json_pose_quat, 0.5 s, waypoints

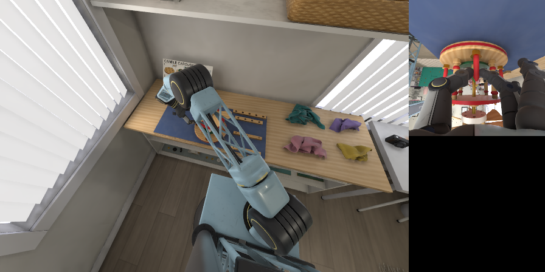R 583 442 95, 6 -71 -70, 100 5 4, 8, tips 0 -18 176, 30 96 176, 0 13 178, -30 97 176. Base. Camera 5 221 898, 49 13 -86, 26 -96 0
{"arm": {"position": [0.583, 0.442, 0.095], "rotation": [0.293, 0.642, 0.661, -0.255], "gripper": 0.008, "thumb": [0.000, -0.018, 0.176], "index": [0.030, 0.096, 0.176], "middle": [0.000, 0.013, 0.178], "ring": [-0.030, 0.097, 0.176]}, "base": [0.000, 0.000, 0.000]}

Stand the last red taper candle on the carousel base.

{"arm": {"position": [0.583, 0.443, 0.096], "rotation": [0.294, 0.645, 0.657, -0.257], "gripper": 0.010, "thumb": [0.000, -0.019, 0.176], "middle": [0.000, 0.014, 0.178]}}
